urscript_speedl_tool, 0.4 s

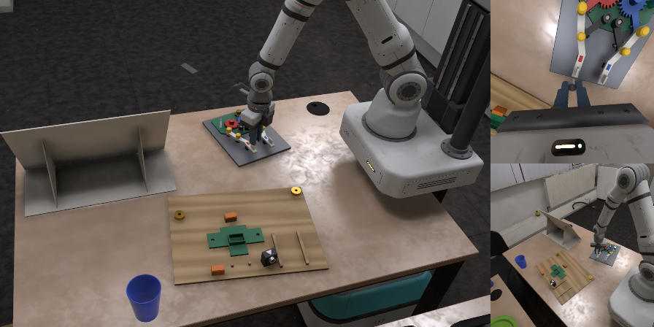R 95 988 1194, 0 100 -1, 61 1 79, 14. Base. Camera 1076, 4 67 74, 100 -6 0

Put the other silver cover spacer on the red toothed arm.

speedl(in_tool([0.261, 0.070, -0.018, 0.01, 0.00, 0.32]), a=5)
rq_move(254)
set_base([0.000, 0.000, 0.000])
